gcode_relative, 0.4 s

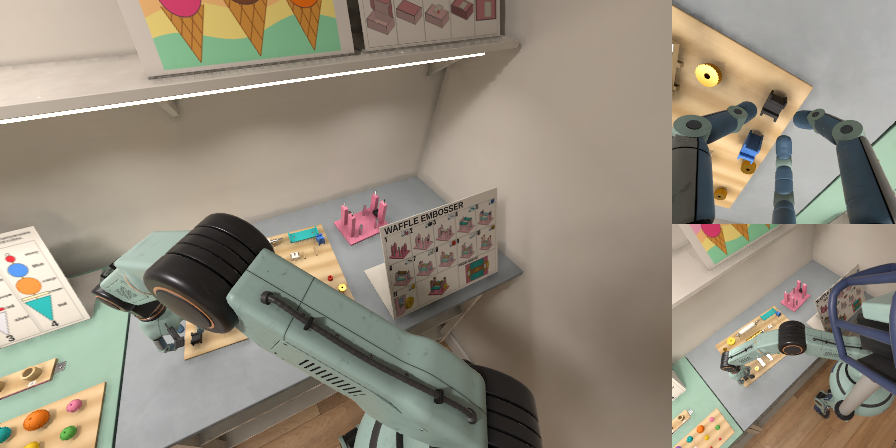R 435 446 66, 0 0 -100, 9 100 0, 36, tips 0 -39 147, 17 10 147, -17 9 147. Base. Camera 41 177 754, 63 -28 -72, -40 -91 0

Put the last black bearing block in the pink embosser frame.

G91 G1 X1.5 Y-0.3 Z-16.5 A0.2 B0.5 C0.5 S36.0
